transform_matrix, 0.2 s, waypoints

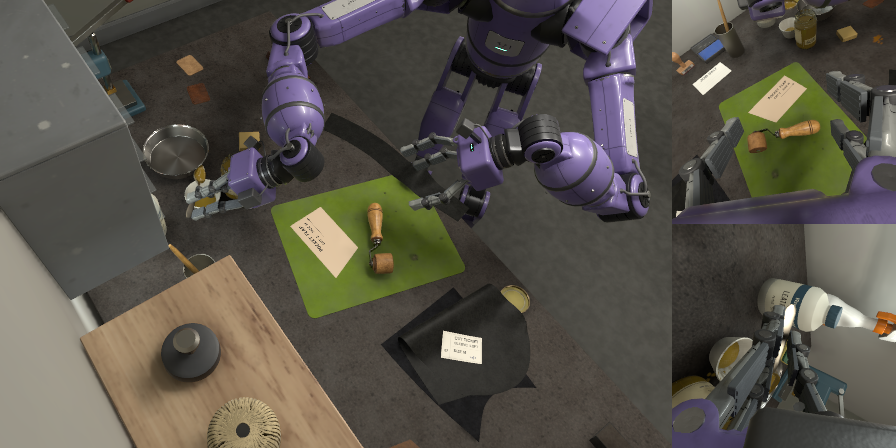R 761 -461 116, 39 -75 -53, 15 -52 84, 11. L 586 -63 208, 29 -74 -61, -93 -37 0, 100. Camera 1301 -9 1148, -50 -14 -85, -39 92 8
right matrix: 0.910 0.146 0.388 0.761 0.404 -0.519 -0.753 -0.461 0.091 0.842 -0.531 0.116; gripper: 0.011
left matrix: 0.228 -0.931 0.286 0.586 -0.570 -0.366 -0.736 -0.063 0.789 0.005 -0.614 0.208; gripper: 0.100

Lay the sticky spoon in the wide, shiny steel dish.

right matrix: 0.912 0.074 0.403 0.760 0.398 -0.391 -0.830 -0.460 0.096 0.917 -0.386 0.115; gripper: 0.000
left matrix: 0.228 -0.931 0.287 0.586 -0.569 -0.366 -0.736 -0.063 0.790 0.005 -0.613 0.208
